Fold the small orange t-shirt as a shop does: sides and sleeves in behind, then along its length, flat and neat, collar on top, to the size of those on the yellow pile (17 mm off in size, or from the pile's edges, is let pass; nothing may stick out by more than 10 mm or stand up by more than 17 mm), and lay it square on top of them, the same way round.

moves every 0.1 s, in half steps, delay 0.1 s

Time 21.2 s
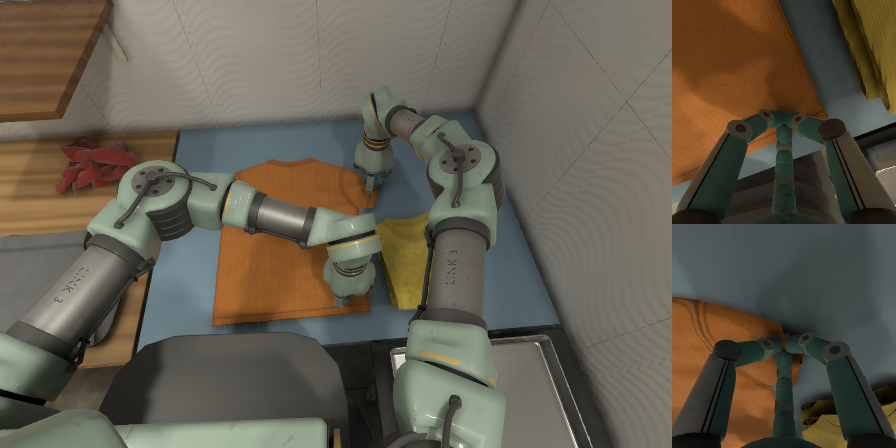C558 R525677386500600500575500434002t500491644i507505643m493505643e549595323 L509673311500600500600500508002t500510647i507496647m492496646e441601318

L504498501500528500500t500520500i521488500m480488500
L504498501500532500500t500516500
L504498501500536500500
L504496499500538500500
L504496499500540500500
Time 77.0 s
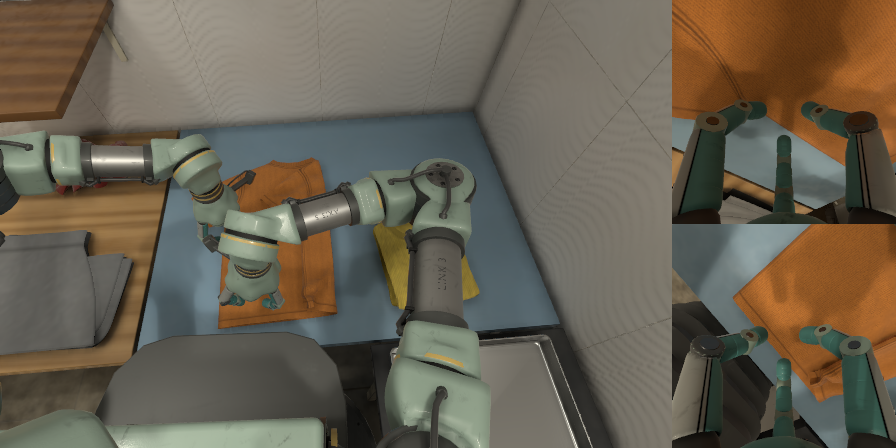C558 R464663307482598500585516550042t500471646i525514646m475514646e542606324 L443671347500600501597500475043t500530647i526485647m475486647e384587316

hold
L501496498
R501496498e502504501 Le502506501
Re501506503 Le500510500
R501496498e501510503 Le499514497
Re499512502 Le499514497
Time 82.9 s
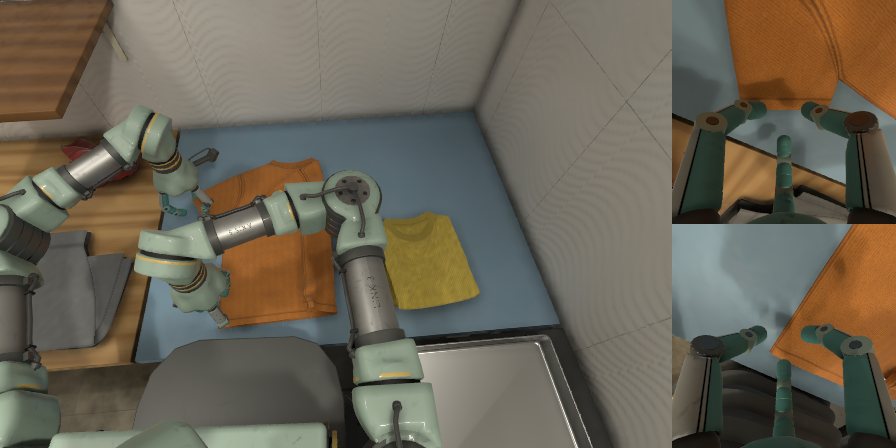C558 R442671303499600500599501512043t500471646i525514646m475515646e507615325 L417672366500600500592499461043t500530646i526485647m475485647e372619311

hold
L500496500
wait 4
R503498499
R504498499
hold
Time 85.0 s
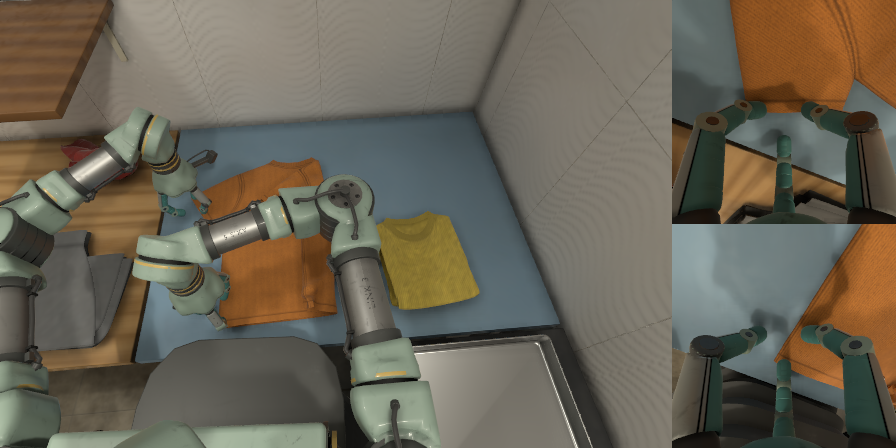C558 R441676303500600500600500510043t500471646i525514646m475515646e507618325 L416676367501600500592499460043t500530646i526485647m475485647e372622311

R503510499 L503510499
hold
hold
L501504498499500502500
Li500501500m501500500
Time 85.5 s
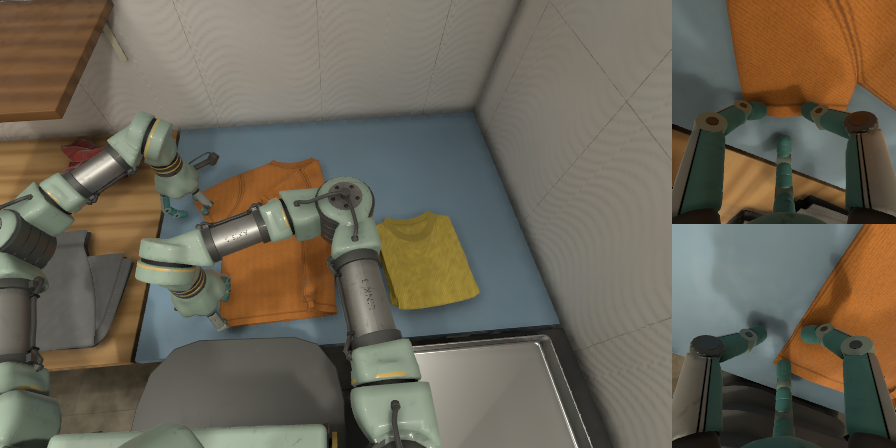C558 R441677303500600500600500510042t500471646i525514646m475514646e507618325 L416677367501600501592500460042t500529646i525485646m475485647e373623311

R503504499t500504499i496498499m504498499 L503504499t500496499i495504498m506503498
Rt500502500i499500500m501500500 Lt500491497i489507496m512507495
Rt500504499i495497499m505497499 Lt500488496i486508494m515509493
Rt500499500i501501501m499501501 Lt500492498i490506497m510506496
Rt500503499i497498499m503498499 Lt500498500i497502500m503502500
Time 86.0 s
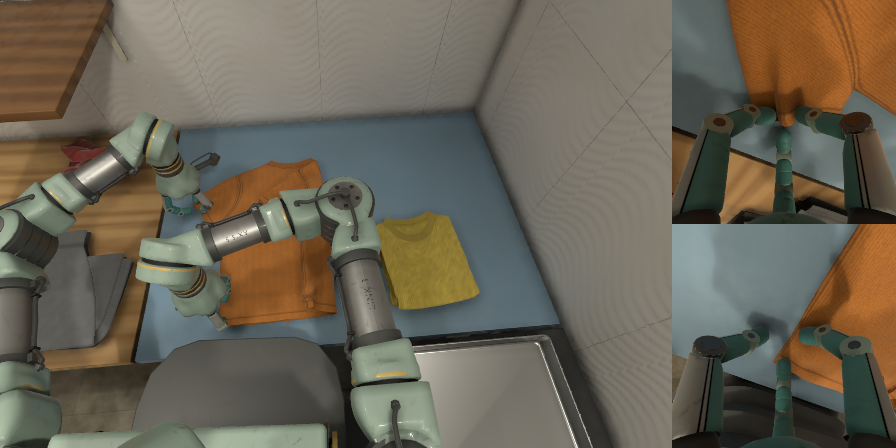C558 R441677303500600500600500510035t500474646i522513645m478513645e507619325 L416678367500600500592500460015t500519643i513493641m488493641e373623312

R503502497t500500501i501500502m500501502 Lt500501502i502499503m498499503
R504502499t500504499i496498499m504498499 L503498499t500502502i503498503m496498503
R504502499t500508497i490494496m510494496 Lt500502502i503498502m497498502
Rt500499500i501501501m498501501 Lm497498502
Rt500496502i504503503m495503503 Li503498502
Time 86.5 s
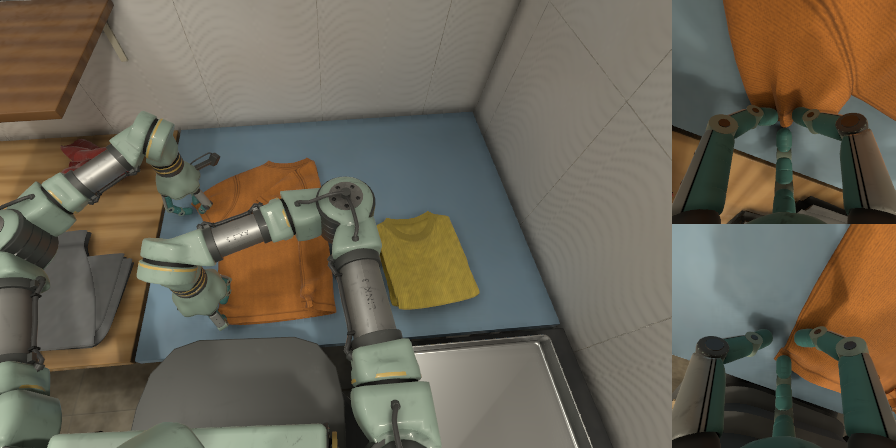C558 R441678303500600500600500510023t500479644i517509643m484509643e507619326 L416677367500600500592500460019t500519644i514492644m485491644e373623312

Ri508505504m491505504 Lt500503502i503498502
Rt500496502i507505504m492505504 Lm499499501
Rt500499500i503502502m496502502 L503500499m499499501
Rt500504498i497498499m503498499 Lt500503501i503498501m498499500
R504504499t500508497i492495497m508495497 Lt500504501i505497501m497498500
Rt500499501i501501501m499501501 Lt500505502i506497502m496498501
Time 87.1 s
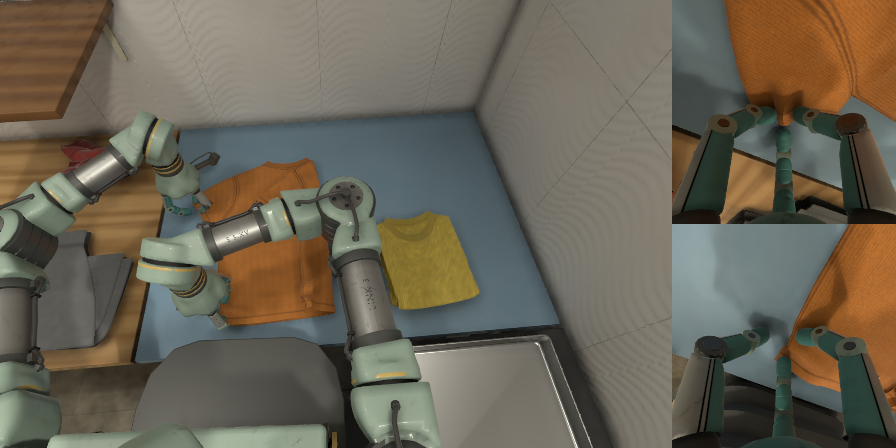C558 R441677303500600500600500510030t500476646i519511645m480511645e507619326 L416677367500600500592500460023t500520645i516491645m483490646e373623312

Rt500501500i499499500m501500500 L503502499
Rt500497502i506504503m494504503 Lt500505502i505497502
Rt500498501i504503502m496503502 Lt500502501i502499501m501501500
R503502499t500502499i499500500m501500500 Lt500502501i502499501m501500500
Rt500506498i493496498m507496498 L504504499
R504502501t500511495i487492494m513492494 Lt500496499i494503498m507504497
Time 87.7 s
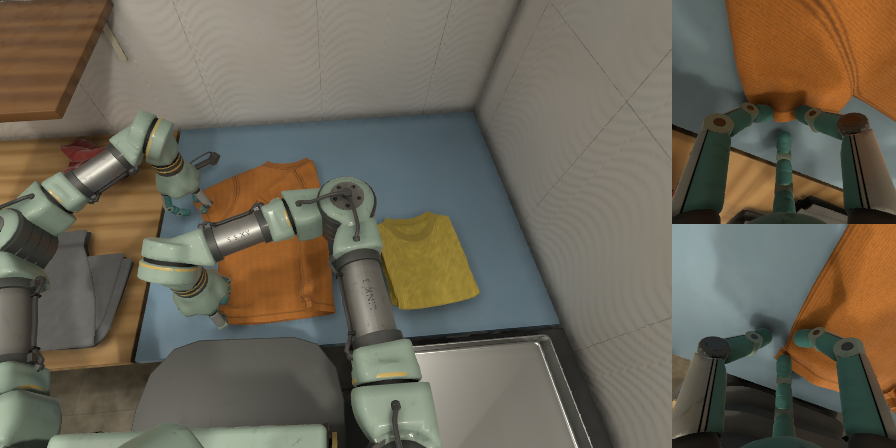C558 R442677303500600500600500510026t500478646i517510645m482510645e508619326 L416677367500600500592500460029t500522646i519489646m480488647e373623312

R504502501t500515494i482489490m518489490 Lt500490496i487508494m514508493
Rt500496502i506504503m494504503 Lt500487495i484510492m517510491
Rt500491505i512508506m489508506 Lt500491497i489507495m511507495
Rt500489505i513510507m487510507 Lt500498500i498501500m502502500
Rt500493503i512508505m489507505 Lt500501501i501499502m499499502
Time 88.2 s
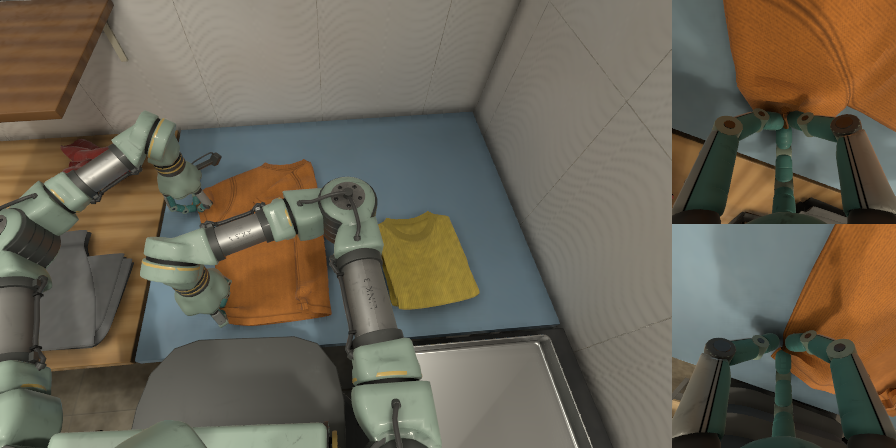C558 R442677304500600500600500510018t500482645i514507644m486508644e508619326 L417678368500600500592500460003t500512643i507496641m493496641e374623312

Rt500496502i510507504m491505504 L503498499t500502502i503498503m497498503
Rt500502500i501501501m499500501
R504504499t500508497i493496497m507496497 L504498499t500504502i505497502m495497502
Rt500513494i486491493m514492493 Lt500506503i507496503m493496503
Rt500512494i484491492m515491492 Lt500507503i507496503m493496503
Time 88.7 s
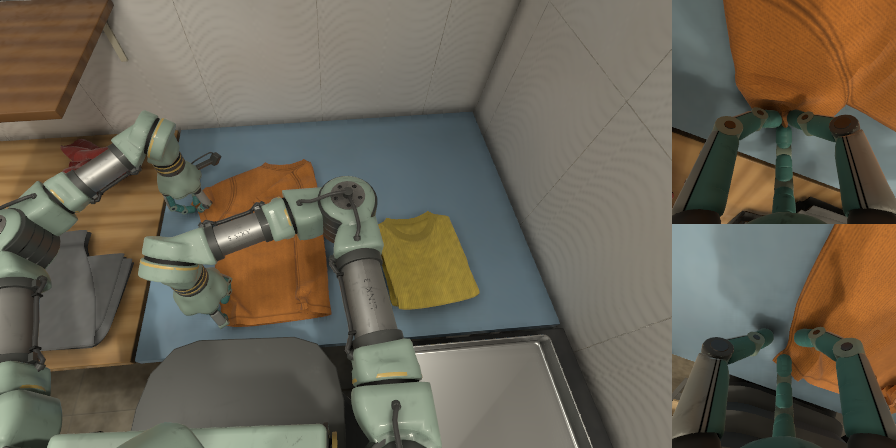C558 R442677304500600500600500510019t500482646i515509645m485509645e508619326 L417677368500600500592500460010t500513644i511494644m489494644e374623312

Rt500507497i490494495m509494495 Lt500507503i506497503
Rt500492505i509506506m491506506 Lt500507503i506497503
R503498499t500493504i506505504m495505504 Lt500503502i502499502m500500501
Rt500499501i500501501m501501501 L503504499t500502501i501499501m501501500
Rt500496502i505503503m495503503 Lt500497499i495503498m506504497
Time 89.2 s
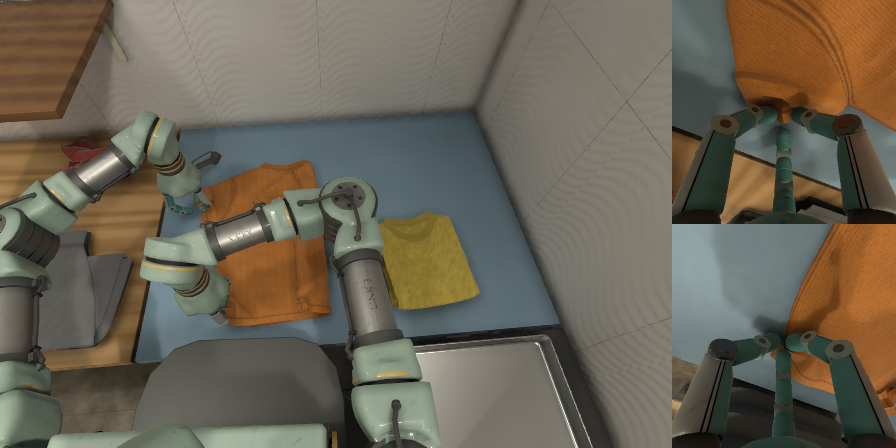C558 R442677304500600500600500510013t500484645i512507644m488507644e508619326 L417677368500600500592500460020t500518646i515491646m484490647e374623312

Ri506504503m494503503 Lt500495498i494504497m508505496
Rt500495503i507504504m493504504 Lt500497499i496503498m505503497
Rt500496502i507504504m493504503 Li499501500m501501500
Rt500501500i500500501m500500501 Lt500498500i497502499m503502499
R504504499t500506497i494497497m506497497 L503500499t500495498i494503497m506503497
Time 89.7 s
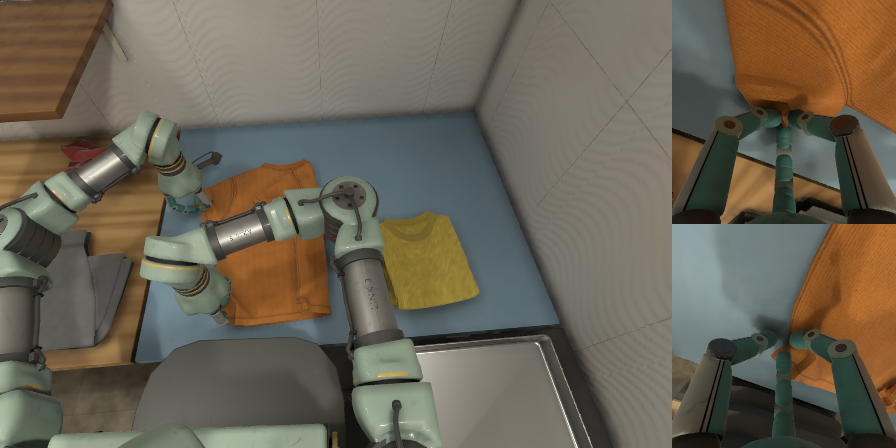C558 R442677304500600500600500510018t500482647i514508646m486508646e509618326 L417677368500600500592500460009t500513644i510494644m490494644e374623312

Rt500511495i489494494m512493494 Lt500491496i488507493m512507493
R504504501t500514493i484490490m517490490 L504500499t500490495i487507492m513507492
Rt500512494i486492491m514492491 Lt500491496i489507493m511506493
Rt500495503i503503503m497503503 L503500499t500492497i490506494m509505495
R503498499t500499501i498500500m503500500 Lt500493497i491506495m508505495
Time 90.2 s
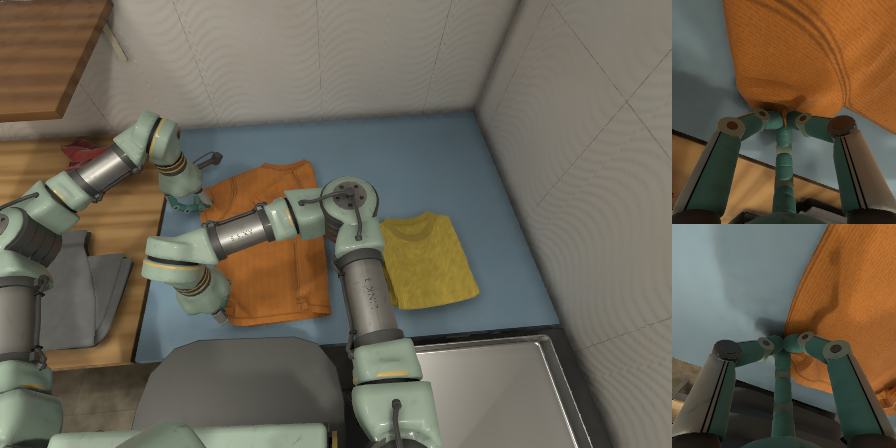C558 R443678304500600500600500510001t500491643i508503642m492503643e509619326 L417677368500600500592500460002t500510643i507495643m494496643e374623312

Rt500504499i493497497m508497497 Lt500494498i492505496m507504496
R504500499t500511494i486493491m514493491 Lt500490495i487508492m512507492
Rt500510495i486494492
R504500501t500514492i481491488m519491487 L502500501t500484491i480512485m519511486
Rt500514492i480490487m520491486 L504500501t500483490i479513484m520512485
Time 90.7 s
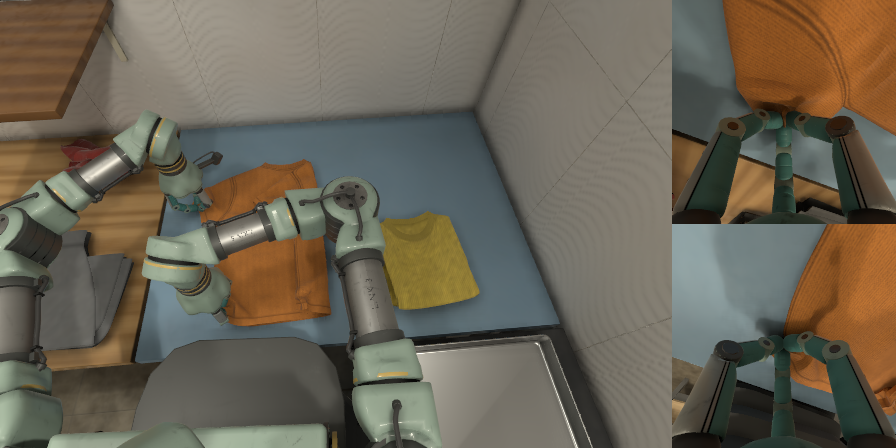C558 R443678304500600500600500510001t500492644i508503643m492502643e509619326 L418677368500600500592500460001t500510644i507495643m494496643e375623312

R504500501t500520486i473486478m527487477 Lt500478486i473516477m526515478
Rt500521485i472485476m528486476 Lt500477485i472517475m527516476
R504500499t500521486 Lt500477484i472517474m527516475
R504500499t500521485i471485475m529487475 L503502499t500477484i472518474
Rt500522485m529487475 L504502499
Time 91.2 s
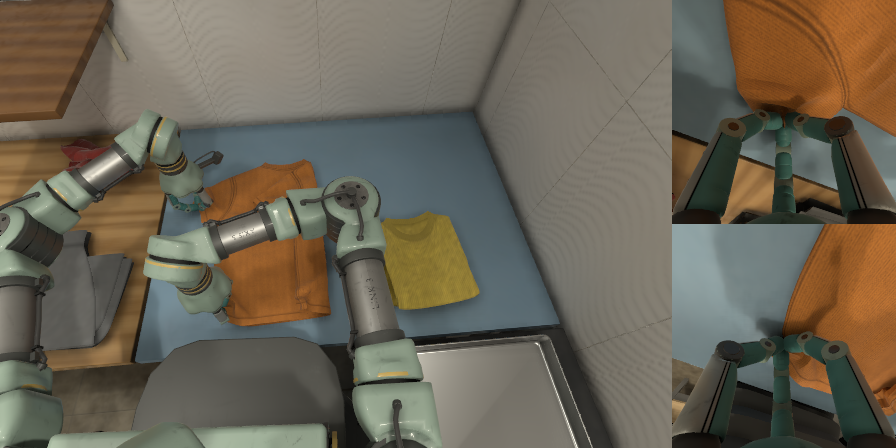C558 R443678305500600500600500510000t500492643i507503643m493501643e510619326 L418677368500600500592500460000t500509644i507495643m494496643e375623313

hold
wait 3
R504498499 L504496499
R504494499 L504490499
R506492500 L509482499
R504488499 L509476499
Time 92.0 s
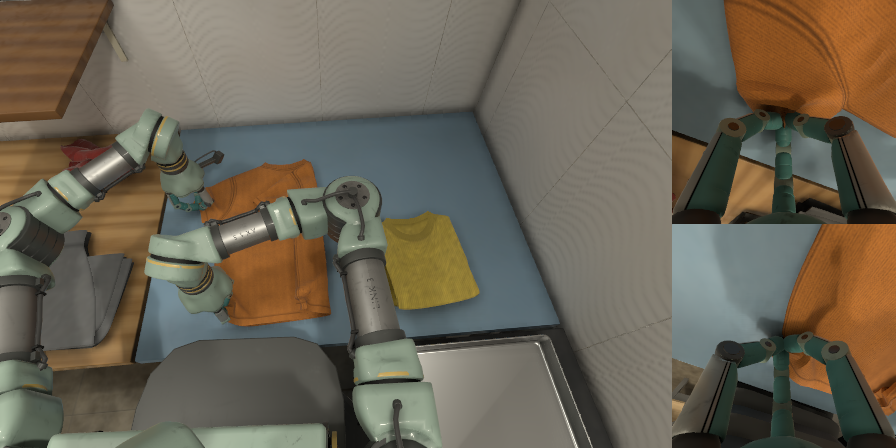C558 R444677305500600500600500510000t500493643i507503643m493501643e510618326 L418677369500600500592500460000t500509644i507495643m494496643e376622313

R505488497e506500502 L511472497
R505486497e506502502 L513472498
R509486499501500503500 L517470499501500503500
R511486499501500504500 L520470498505500506500
R513484498499500508500 L523468499506500508500
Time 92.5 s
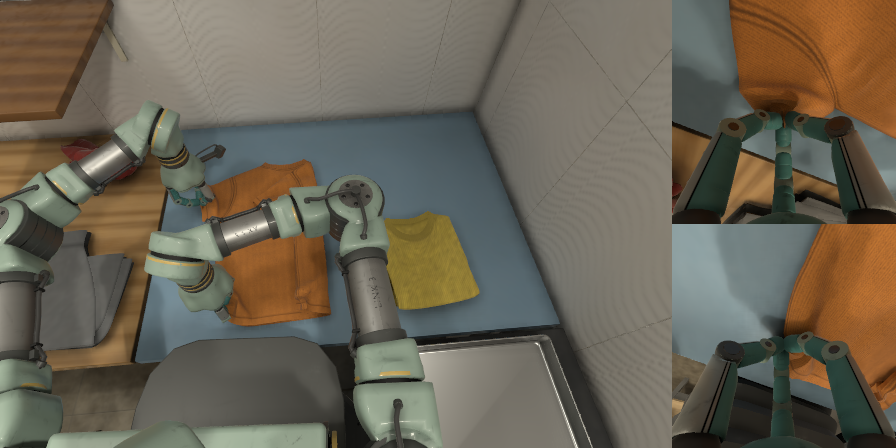C558 R445675305499600500600501510000t500493643i507503643m493501643e512618326 L421671369499600501592501460000t500509644i507495643m494496643e377619314

R513484498500500515500 L526468498507500511500
R515482499499500516500 L530466499507500511500
R515484499498500518500 L532468498508500513500
R517482499498500520500 L536466499508500513500
R519484500498500520500 L538468499508500513500
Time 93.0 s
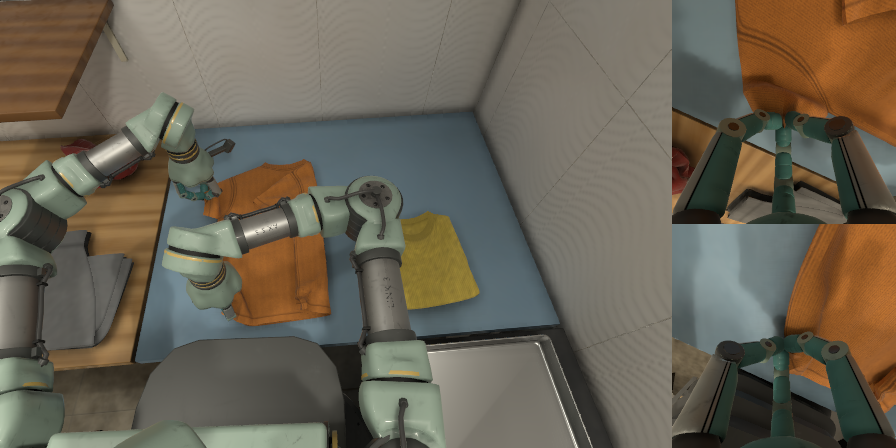C558 R447672305488599499599512510000t500493643i507503643m493501643e520620327 L426665369491599506591511460000t500509644i506495643m494496643e382613316

R521484498498500520500 L542468501508500513500
R521484498498500520500 L544470499508500513500e548484513
R523484499497500522500 L546470500510500514500
R523486499499500523500 L549472499510500514500
R525486500499500523500 L552476500510500514500
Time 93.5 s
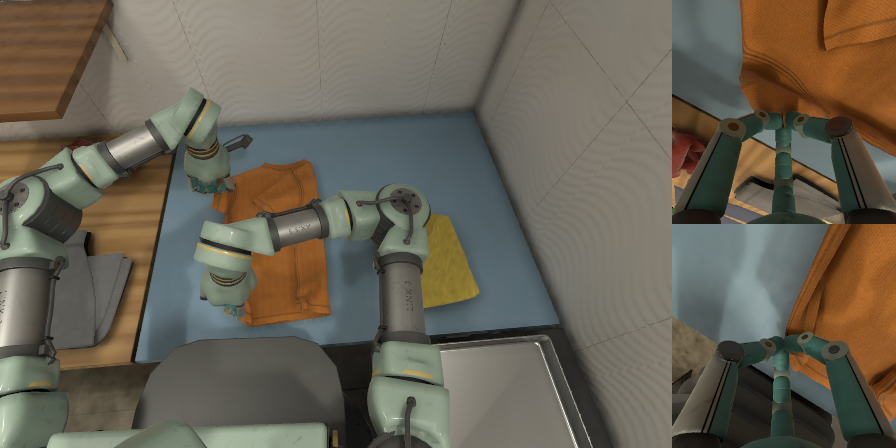C558 R451669305473596497596527509000t500493643i507503643m493501643e532625326 L435659370482598512590522461000t500509644i506495643m494496643e392608318

R525488500499500523500 L554478500510500514500
R525488500497500522500 L554480500510500514500e565466506
R525490500497500522500 L554484500510500514500e568468505
R525492500497500522500 L554488500510500516500e572476504
R525492500497500522500 L557490499510500514500
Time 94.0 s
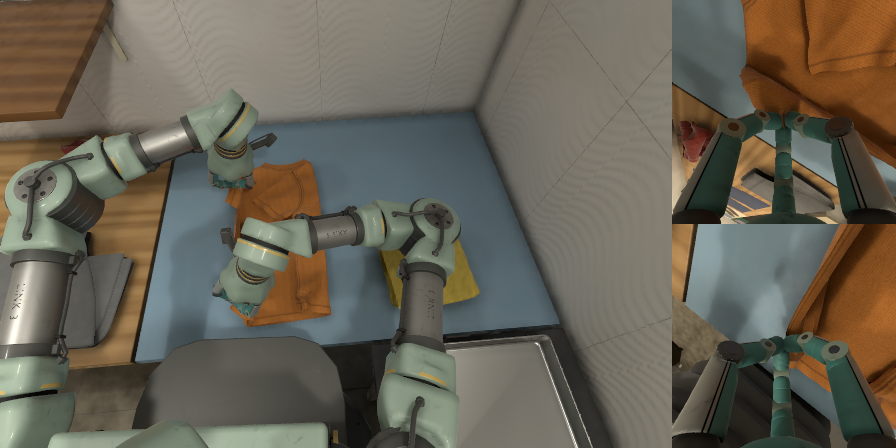C558 R456667306458591496590542509000t500493643i507503643m493501643e545632323 L446656371472594519587533463000t500509644i506495643m494496643e404602320

R525494500497500522500 L557494499508500513500
R523496499497500522500 L554498500510500514500
R523498499499500523500 L552502500508500513500e576490497
R521498498499500523500 L549504499510500514500
R521500498500500521500 L546506500510500514500
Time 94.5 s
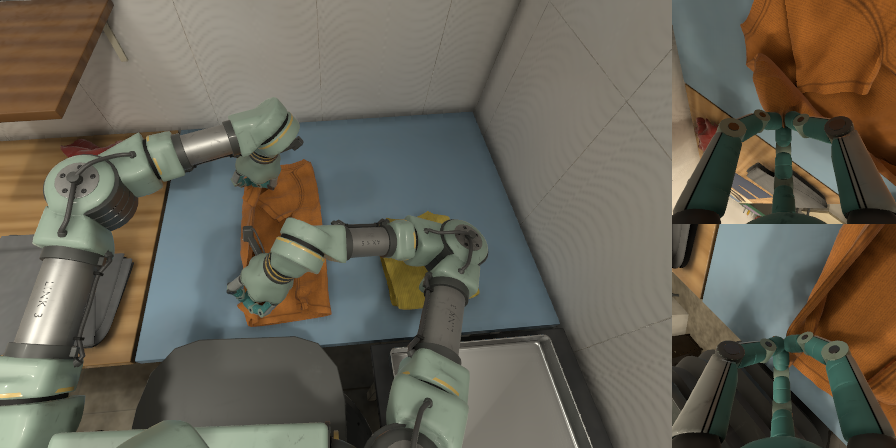C558 R461666306444583495582556508000t500493643i507503643m493501643e558641317 L457656371462589524583544466000t500509644i506495643m494496643e419600320

R521500498498500520500 L544510499510502514500
R519502500498500520500 L542512501508500513500
R517504499498500520500 L540516500508500513500
R515506499498500520500 L536516499508500513500
R515506499498500520500 L532518498509500511500
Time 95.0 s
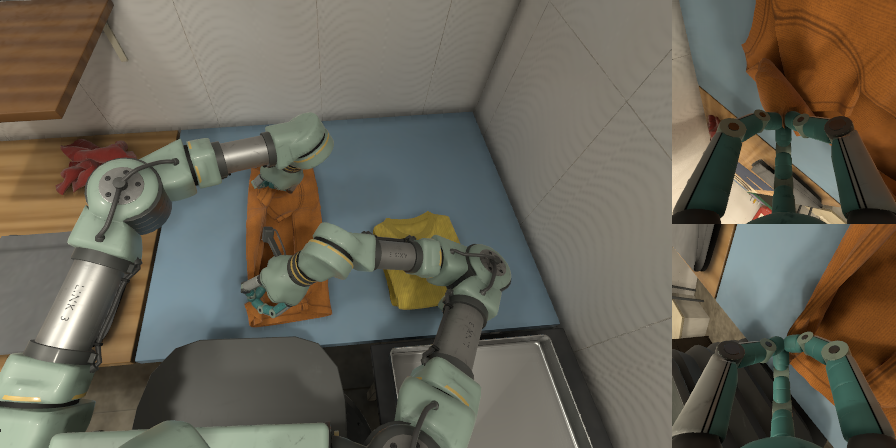C558 R464667306433574493573568507000t500493643i507503643m493501643e569648308 L466659372454584530578554469000t500509644i506495643m494496643e433601318

R513506500498500518500 L528518498509500511500
R511506499498500518500 L525520500509500511500
R509506499498500518500 L521520498507502511500
R507508498499500516500 L520520498508502509500
R507508498499500516500 L516520497505500506500
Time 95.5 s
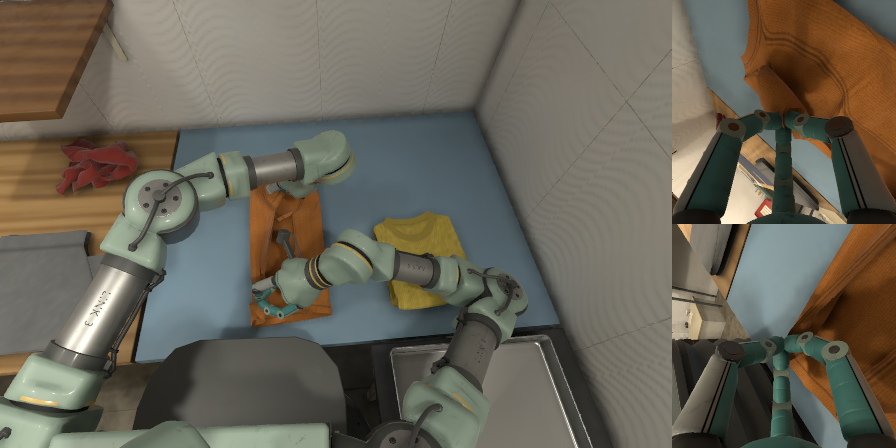C558 R467668306423564492564577506000t500493643i507503643m493501643e576655300 L471663372448578535573562472000t500509644i506494643m494496643e442605316

R504508499500500515500 L513520498
R504506499500500515500 L509518499
R503506499500500515500 L507518498
R503508497498500512500 L505516497
R503508497499500510500 L507514498
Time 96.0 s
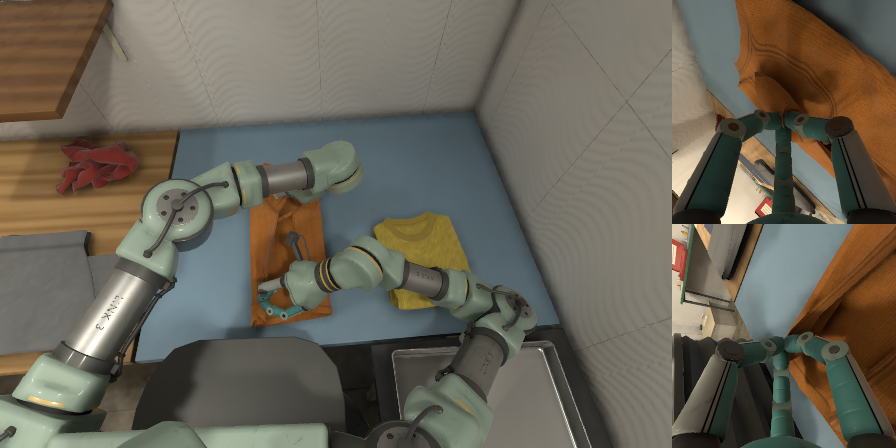C558 R468670307417556492556583506000t500493643i507503643m493501643e580659293 L473668373447577535573563473000t500509644i506494643m494496643e446609316

R503504497498500508500 L506508500
R502502494 L504504499
hold
hold
hold
hold
